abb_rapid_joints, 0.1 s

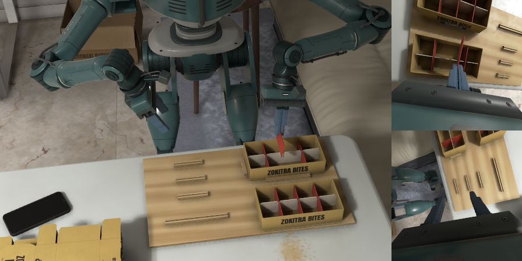R joints 52 41 -41 109 -93 98 -30, 427 -134 205, -4 44 -89, 100 -4 -7, 60. L joints 54 54 -67 127 -129 81 67, 420 171 116, 38 -13 -92, -4 -99 13, 0. Torso joints 357. Base. Camera 1681 -139 1301, -74 5 -67, 11 99 -4
T_ROB_R: MoveAbsJ [52.3,40.9,-40.7,109.4,-93.1,98.2,-30.0], vmax, fine, tool0;
T_ROB_R: g_MoveTo 60.1;
T_ROB_L: MoveAbsJ [53.6,54.0,-67.2,127.4,-128.6,80.6,67.5], vmax, fine, tool0;
T_ROB_L: g_MoveTo 0.3;
Set_torso [357.3];
Set_base [0.0,0.0,0.0];

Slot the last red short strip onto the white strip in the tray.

T_ROB_R: MoveAbsJ [55.4,41.0,-43.8,110.5,-95.7,101.3,-30.7], vmax, fine, tool0;
T_ROB_L: MoveAbsJ [54.4,51.5,-69.3,125.8,-130.1,86.4,69.2], vmax, fine, tool0;
Set_base [0.0,-0.1,0.0];
